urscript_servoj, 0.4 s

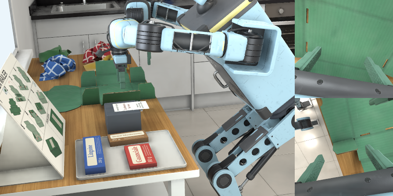R joints 144 56 -97 131 102 -89 -14, 406 -223 90, 1 0 -100, 100 -3 1, 96. L joints 136 -1 -98 81 101 -84 80, 497 -81 51, 0 0 -100, 0 -100 0, 100. Torso joints 257. Base. Camera 668 1635 570, -15 -93 -33, -98 18 -5
servoj([2.5166, 0.9746, -1.6962, 2.2800, 1.7823, -1.5562, -0.2477]) # right
rq_move(32) # right
servoj([2.3749, -0.0181, -1.7063, 1.4103, 1.7623, -1.4626, 1.4046]) # left
rq_move(23) # left
set_torso([0.257])
set_base([0.000, 0.000, 0.0000])

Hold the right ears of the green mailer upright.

servoj([2.5058, 0.9728, -1.6958, 2.2871, 1.7724, -1.5503, -0.2608]) # right
servoj([2.3703, -0.0176, -1.7087, 1.4117, 1.7575, -1.4581, 1.4057]) # left
